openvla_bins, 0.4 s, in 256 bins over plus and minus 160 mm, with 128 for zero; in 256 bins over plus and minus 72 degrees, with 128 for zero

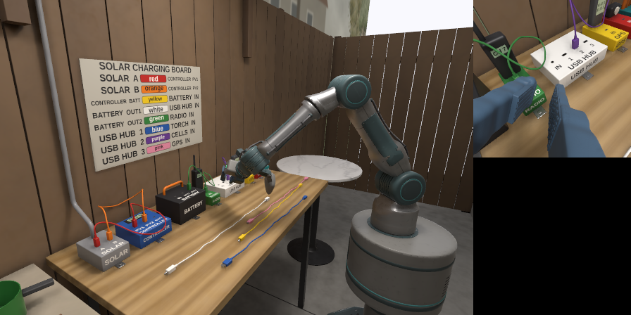R -26 90 1121, -35 32 88, 92 30 25, 21. Base. Camera 513, 0 -96 -27

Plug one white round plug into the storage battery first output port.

120 141 89 105 144 133 60 128 128 128
